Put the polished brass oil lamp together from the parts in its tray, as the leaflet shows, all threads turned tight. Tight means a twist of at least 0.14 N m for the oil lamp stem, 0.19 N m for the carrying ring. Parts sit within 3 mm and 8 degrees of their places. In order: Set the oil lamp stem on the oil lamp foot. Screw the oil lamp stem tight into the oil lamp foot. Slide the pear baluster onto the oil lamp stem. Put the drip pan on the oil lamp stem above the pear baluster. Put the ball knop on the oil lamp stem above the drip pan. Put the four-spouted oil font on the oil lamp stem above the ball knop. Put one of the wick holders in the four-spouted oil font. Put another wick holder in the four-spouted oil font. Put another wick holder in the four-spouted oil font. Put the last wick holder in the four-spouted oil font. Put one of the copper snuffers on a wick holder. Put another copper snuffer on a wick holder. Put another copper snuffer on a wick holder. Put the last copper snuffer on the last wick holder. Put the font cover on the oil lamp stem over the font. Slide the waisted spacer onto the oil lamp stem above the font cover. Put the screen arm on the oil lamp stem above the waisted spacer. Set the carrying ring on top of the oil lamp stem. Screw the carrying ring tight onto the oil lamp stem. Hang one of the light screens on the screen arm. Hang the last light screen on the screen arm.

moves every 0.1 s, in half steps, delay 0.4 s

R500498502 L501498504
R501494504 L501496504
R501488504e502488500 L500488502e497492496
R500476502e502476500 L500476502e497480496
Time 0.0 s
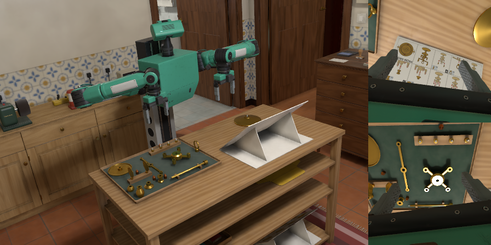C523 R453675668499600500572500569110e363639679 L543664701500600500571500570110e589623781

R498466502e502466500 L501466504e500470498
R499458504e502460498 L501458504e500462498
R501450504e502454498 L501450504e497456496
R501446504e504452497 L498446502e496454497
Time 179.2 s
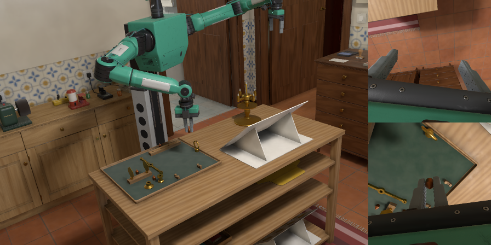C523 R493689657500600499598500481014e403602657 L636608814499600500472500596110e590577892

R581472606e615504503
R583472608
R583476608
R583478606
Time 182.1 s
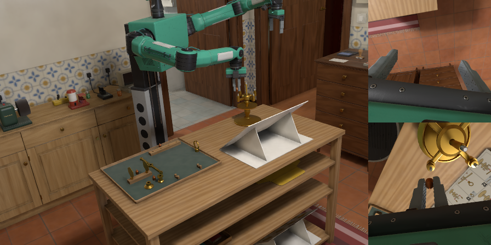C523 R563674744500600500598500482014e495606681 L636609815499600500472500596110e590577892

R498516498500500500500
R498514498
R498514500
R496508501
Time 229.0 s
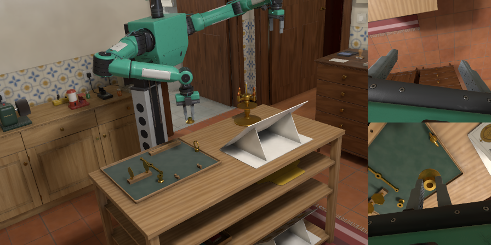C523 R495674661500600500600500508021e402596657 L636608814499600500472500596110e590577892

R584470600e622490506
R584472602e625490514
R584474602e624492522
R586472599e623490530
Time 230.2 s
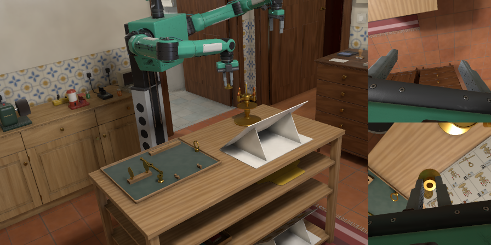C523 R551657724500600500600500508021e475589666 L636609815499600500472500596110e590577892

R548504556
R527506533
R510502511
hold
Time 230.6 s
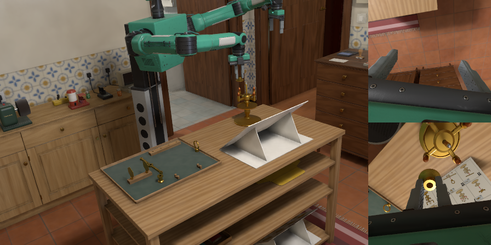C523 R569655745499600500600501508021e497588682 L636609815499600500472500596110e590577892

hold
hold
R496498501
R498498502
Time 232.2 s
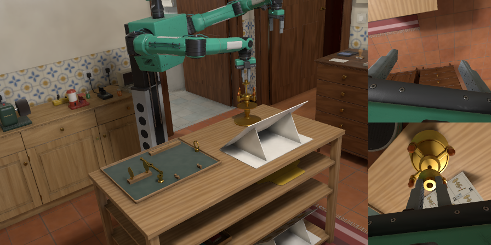C523 R578666755500600500600500508021e508594695 L636609815499600500472500596110e590577892

R496538499
R496522499
R498508500
hold
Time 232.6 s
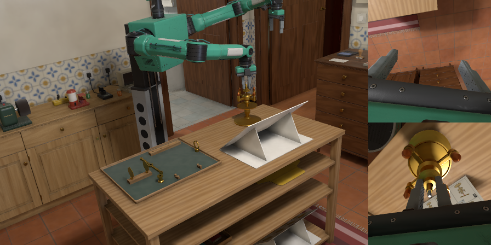C523 R578678755500600500600500508021e508601696 L636609815499600500472500596110e590577892

hold
hold
R498502500500500500521
hold
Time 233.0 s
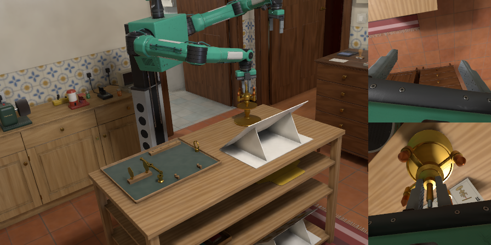C523 R578682755500600500600500508021e508604696 L636608815499600500472500596110e590577892

hold
hold
R496488499
R496472499
R496456501
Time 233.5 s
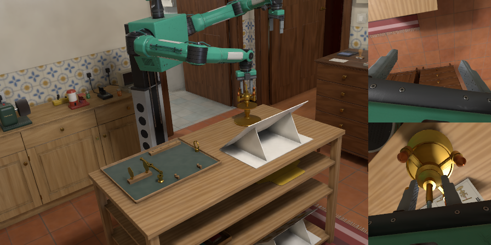C523 R578682755500600500600500508042e509604697 L636609815499600500472500596110e590577892

R496448501
R498448500
R498448500
R491452493
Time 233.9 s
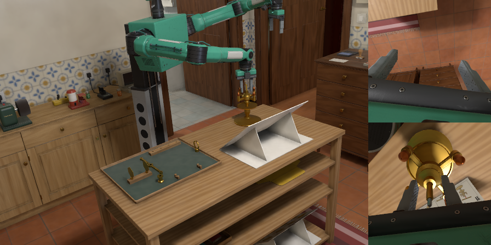C523 R578680755500600500600500508042e508603696 L636609815499600500472500596110e590577892

R481460482
R464470460
R441482433
R424492411
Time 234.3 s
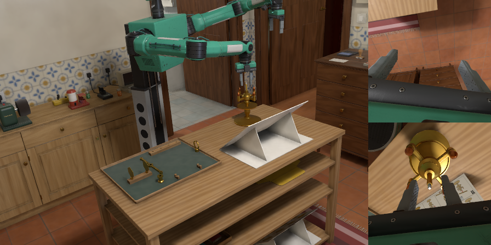C523 R578669755500600500600500508042e508597695 L636609815499600500472500596110e590577892

R416502400e412492417
R412508399
R412512399
R412516399
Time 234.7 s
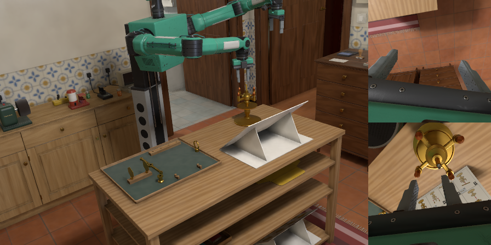C523 R571663747500600500600500508042e501593686 L636609815499600500472500596110e590577892

R414516399
R412518399
R412520399e389504458
R412520397e384504465
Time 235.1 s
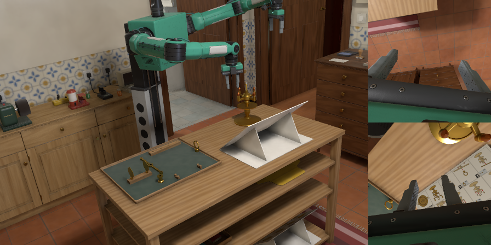C523 R553665726500600500600500508042e481592669 L636609815499600500472500596110e590576893

R414520397e388506475
R414522399e389508483
R414524401e394506490
R414526403e395506496
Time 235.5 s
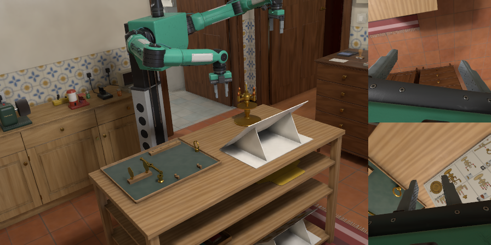C523 R535669704500600500600500508042e456593658 L636609815499600500472500596110e590576893

R414526401e404508503
R414526401e410504506
R416528400
R416530400
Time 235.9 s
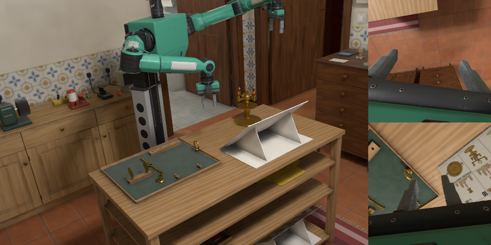C523 R517674683500600500600500508042e431594654 L636608815499600500472500596110e590577892

R416530402
R416534402
R418536402e453504514
R417540404e465500511
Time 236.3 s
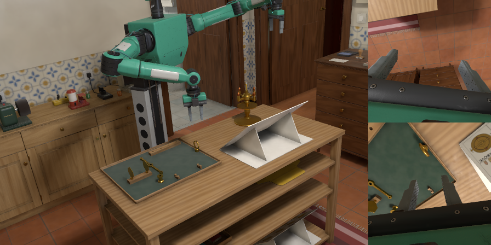C523 R499680661500600500600500508042e410596655 L636609815499600500472500596110e590578892

R419542404
R421546406
R421552408
R426560415
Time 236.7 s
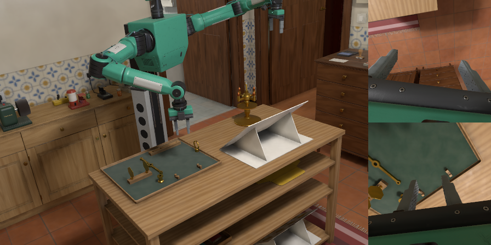C523 R481687640500600500600500508042e396597659 L636608814499600500472500596110e590577892

R435570424
R452570444
R474558469
R488540487
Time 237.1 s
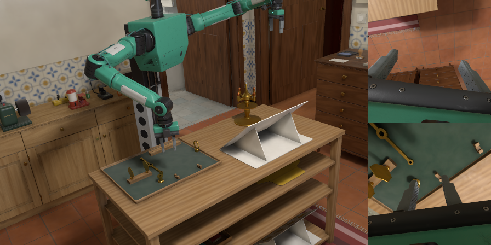C523 R464698620500600501600500508042e392599660 L636608814499600500472500596110e590577892

hold
R498502502
hold
hold
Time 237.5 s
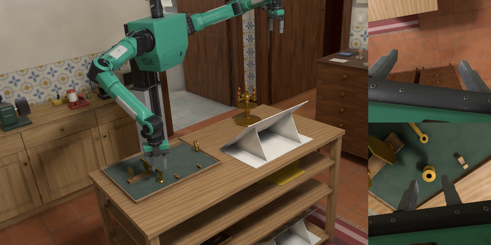C523 R453712607500600501600500508042e397604659 L636608814499600500472500596110e590577892

R503520504498500498500e521504493
R503544506e529512494
R503552504e535522493
R498546502e528530496
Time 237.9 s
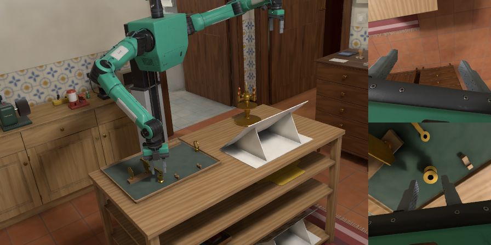C523 R453715606500600500600500508042e398605659 L636608814499600500472500596110e590577892

R500526502e520520497
R498506502
hold
hold
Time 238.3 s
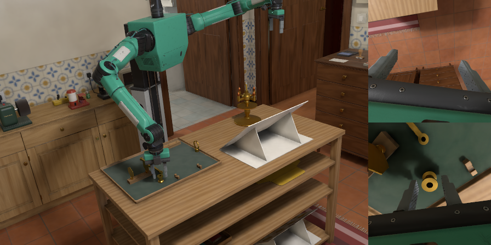C523 R453722607500600500600500508042e402607658 L636608814499600500472500596110e590577892

R500498502500500500460
R500498502500500500460
R500498502500500500469
hold
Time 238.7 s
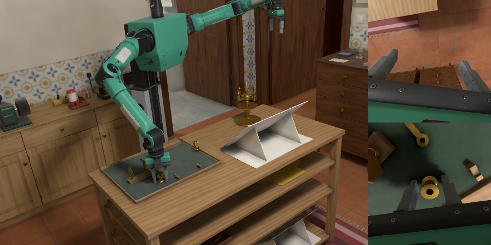C523 R453726607500600499600500508042e404609658 L636608814499600500472500596110e590577892

R498492502
R501472504
R503446508
R518420526
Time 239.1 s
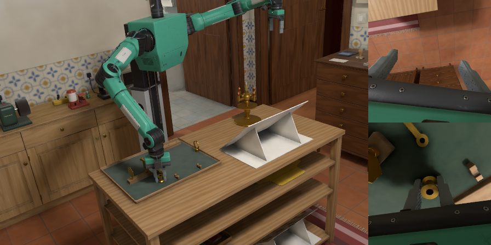C523 R453726607500600500600500508027e404609658 L636608814499600500472500596110e590577892

R534402546
R551402566
R563412580
R572424589
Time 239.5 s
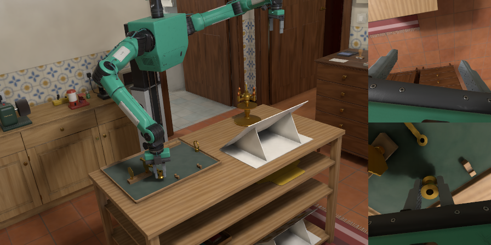C523 R454719608500600499600500508026e401606658 L636608814499600500472500596110e590577892

R579432592
R579442596e525490491
R580446598e539490487
R582450600e550486483
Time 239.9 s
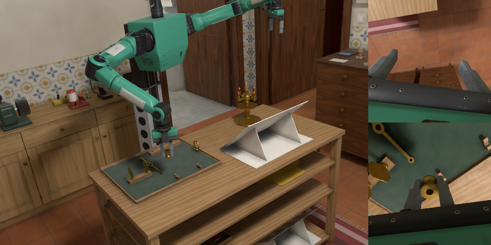C523 R466699622500600499600500508026e393600660 L636608815499600500472500596110e590577892

R582452602
R584456602
R584458602
R582462602
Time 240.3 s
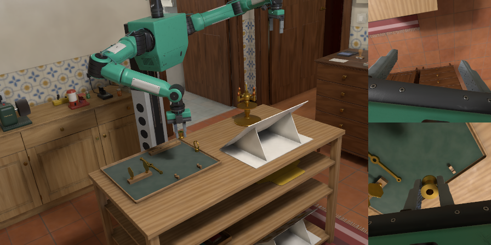C523 R483687642500600499600500508026e397597659 L636608814499600500472500596110e590577892

R582464602
R584464602e606488492
R584466602e611486499
R584466602e618490506
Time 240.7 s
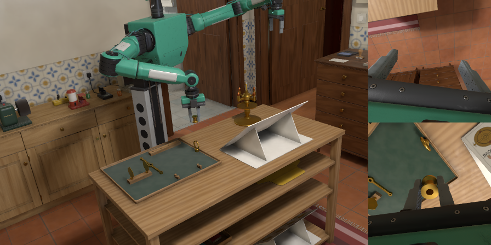C523 R501678663500600499600500508026e410595655 L636608814499600500472500596110e590577892

R582470602e619492514 Le501500496
R584470602e624490524
R584472602e621492530
R585470604e622490540
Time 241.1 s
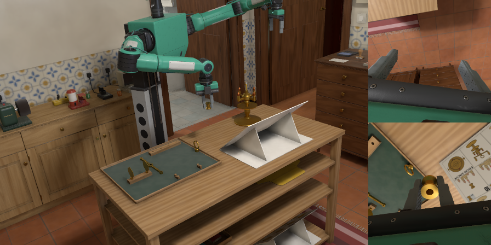C523 R520672684500600499600500508026e431593654 L636609814499600500472500596110e590577892

R584474602
R584476602
R584478602
R584480602
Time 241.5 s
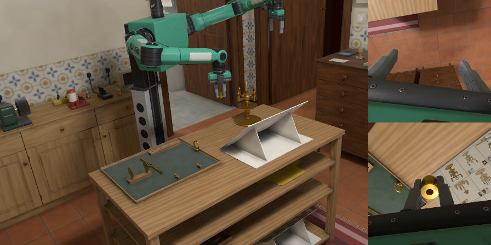C523 R538666706500600499600500508026e457591658 L636608815499600500472500596110e590577892

R582484602
R580488598e594500582
R574494589e584500584
R555500567
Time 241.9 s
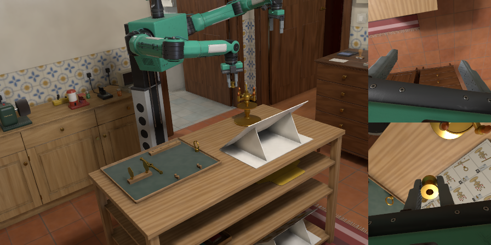C523 R557661728500600499600500508026e481590670 L636609815499600500472500596110e590577892

R536506546
R517504520
hold
hold
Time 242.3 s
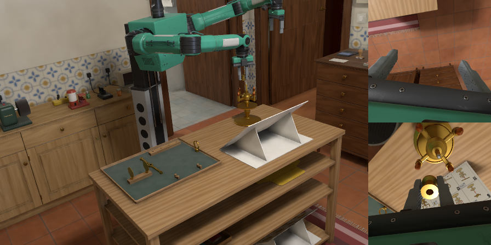C523 R574659748500600499600500508026e502589687 L636609815499600500472500596110e590577892

hold
hold
hold
R496498499
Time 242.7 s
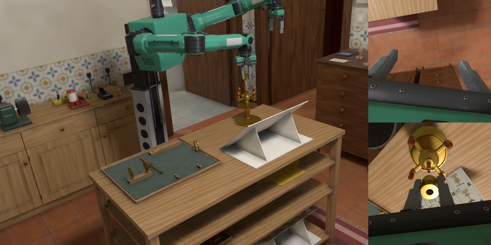C523 R578660752501600499600500508026e507591693 L636609815499600500472500596110e590577892

R494498497
hold
hold
hold
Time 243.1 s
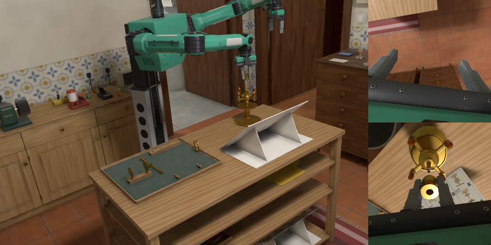C523 R578661752501600499600500508026e507591693 L636609815499600500472500596110e590577892

hold
R497508510
R499520520502500500500
R498526516
R497524506
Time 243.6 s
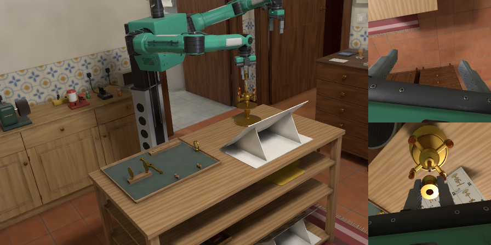C523 R577661752501600499600500508026e506591693 L636609815499600500472500596110e590577892

R498522498
R498524498
R498526498
R496530501
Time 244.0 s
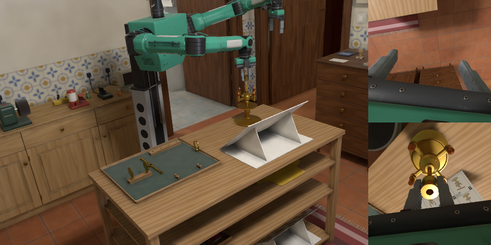C523 R578664755500600500600500508026e508593695 L636609815499600500472500596110e590577892

R496538501
R496546501
R498536498
R498518498
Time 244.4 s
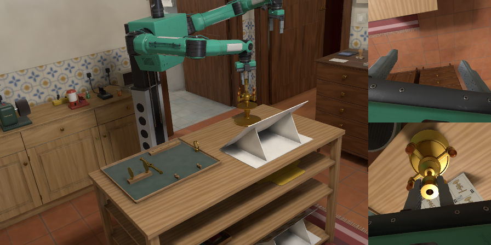C523 R578670755500600500600500508026e508596695 L636609815499600500472500596110e590577892

R498506498
hold
hold
hold
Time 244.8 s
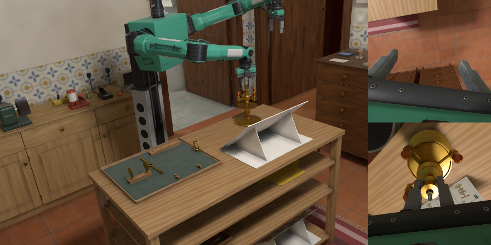C523 R578679755500600500600500508026e508601696 L636609815499600500472500596110e590577892

R496502501500500500516
hold
hold
hold
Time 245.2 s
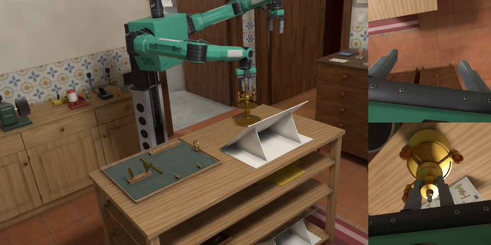C523 R578679755500600500600500508026e508601696 L636609815499600500472500596110e590577892

R498494498
R498478498
R496460501
R496450501
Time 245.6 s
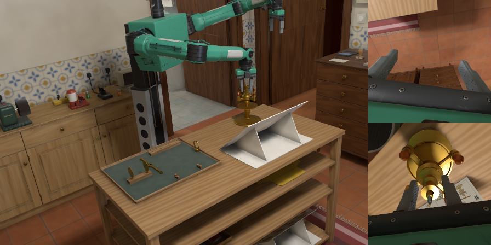C523 R578680755500600500600500508042e508602696 L636609815499600500472500596110e590577892

R496448499
R491450495
R483454490500498500500
R460466469500496500500
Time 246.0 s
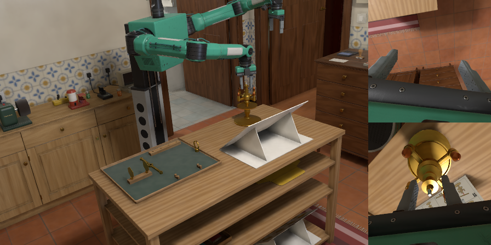C523 R578675755500600500600500508042e508599696 L636609815499600500472500596110e590577892

R433482448500494500500
R410496427500494500500
R396504417500492500500
R390510414500490502500e400496417
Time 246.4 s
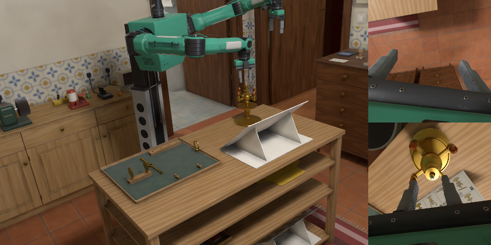C523 R576665754501600500600499509042e507594693 L636609815499600500472500596110e590577892

R390514416500488502500e397498427
R390520416500488502500e388502430
R390522414500490502500
R392520414500490502500
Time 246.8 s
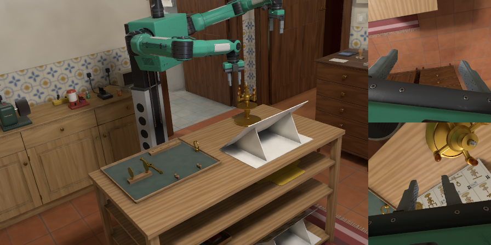C523 R557664738501600500599499514042e492592677 L636609815499600500472500596110e590577892

R390526414500488502500
R392524414500486500500
R392526416498488500500
R394528417498488500500e369504485
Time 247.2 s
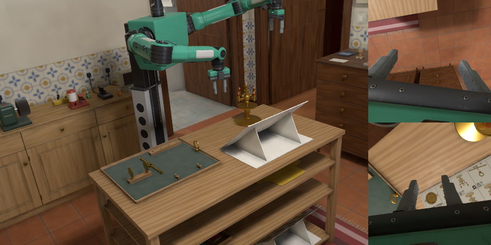C523 R534668720501600500597499522042e468591662 L636609815499600500472500596110e590576893

R394530417500488502500e366502496
R396530417500488502500e366506506
R394530415498488500500e371508517
R396534417498488500500
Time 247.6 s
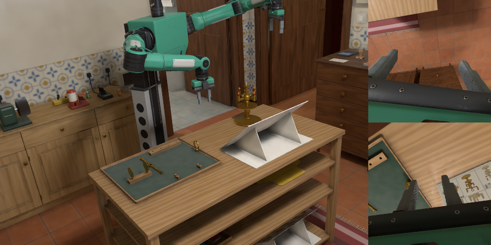C523 R511674702501600500595499531042e438594655 L636608815499600500472500596110e590576893

R396536419500488500500
R398538419500488500500
R396540419498488502500
R398544419498488500500
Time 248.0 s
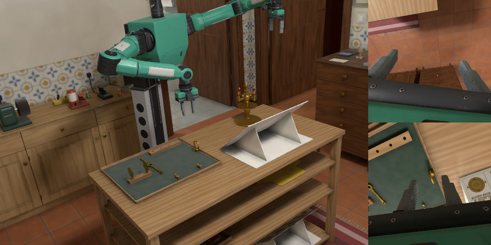C523 R489681684501600500592499540042e408595656 L636608814499600500472500596110e590577892

R401548420498488500500
R401554422498490500500
R405560426500490500500
R417570434500492500500
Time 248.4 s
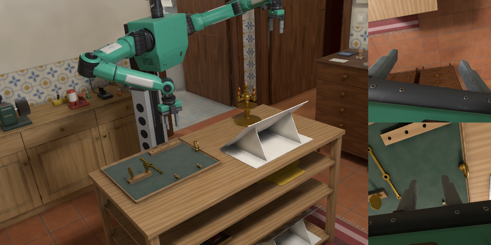C523 R467689666500600500588500548042e384596664 L636608814499600500472500596110e590577892

R432576445498492500500
R457568465498494500500
R478552483498496500500
R492528497
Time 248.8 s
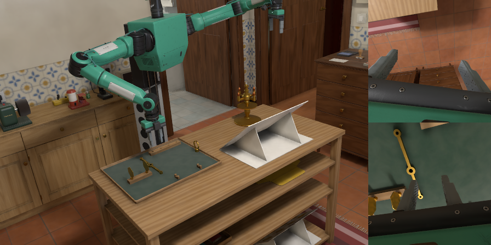C523 R447702650500600501584499555042e371596671 L636608814499600500472500596110e590577892

hold
hold
hold
hold
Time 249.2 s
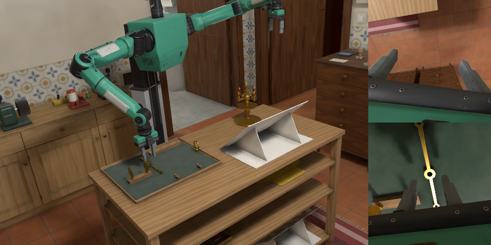C523 R438715643500600500581500558042e374597669 L636608814499600500472500596110e590577892

hold
R502498502
hold
hold
R500498502
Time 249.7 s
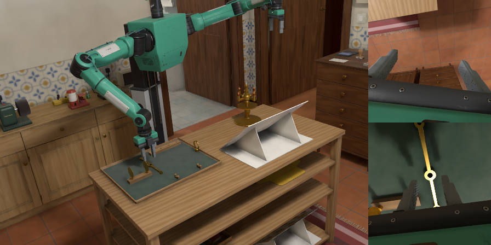C523 R438716643500600500581500558042e374597669 L636608814499600500472500596110e590577892

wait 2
R498518500500498502500
R498540498
R500548500500498500500
R500540500
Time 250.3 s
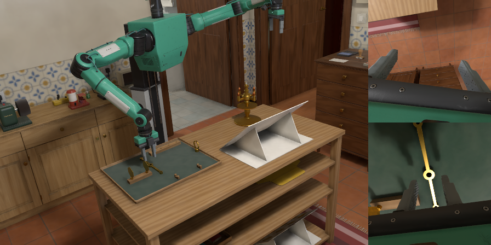C523 R439716643500600500581500558042e375598669 L636608814499600500472500596110e590577892

R500522502
R498506502
hold
hold
